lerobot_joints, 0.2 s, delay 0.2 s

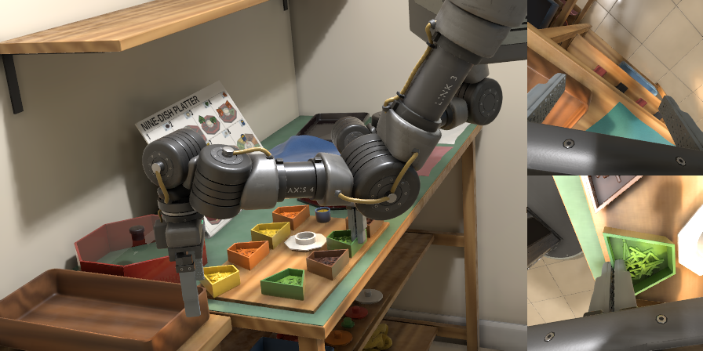R joints -18 14 -32 115 31 -93 123, 251 -195 38, 0 0 -100, 88 -48 0, 2. L joints 26 -10 16 84 -44 -112 31, 545 217 156, 0 0 -100, 0 100 0, 110. Torso joints 940. Base. Camera 412 1339 695, 1 -95 -31, -99 2 -10
{"right_j1.pos": -17.7, "right_j2.pos": 13.7, "right_j3.pos": -32.4, "right_j4.pos": 114.7, "right_j5.pos": 30.7, "right_j6.pos": -92.9, "right_j7.pos": 122.6, "right_grip.pos": 2, "left_j1.pos": 25.5, "left_j2.pos": -9.8, "left_j3.pos": 15.7, "left_j4.pos": 83.7, "left_j5.pos": -44.1, "left_j6.pos": -112.4, "left_j7.pos": 31.5, "left_grip.pos": 100, "t1.pos": 940.0, "forward.pos": 0.0, "left.pos": 0.0, "turn_left.pos": 0.0}

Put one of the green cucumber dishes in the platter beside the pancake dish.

{"right_j1.pos": -18.2, "right_j2.pos": 13.7, "right_j3.pos": -31.0, "right_j4.pos": 116.4, "right_j5.pos": 26.2, "right_j6.pos": -94.1, "right_j7.pos": 125.9, "right_grip.pos": 0, "left_j1.pos": 25.5, "left_j2.pos": -9.8, "left_j3.pos": 15.6, "left_j4.pos": 83.6, "left_j5.pos": -44.1, "left_j6.pos": -112.3, "left_j7.pos": 31.5, "left_grip.pos": 100, "t1.pos": 940.2, "forward.pos": 0.0, "left.pos": 0.0, "turn_left.pos": 0.0}
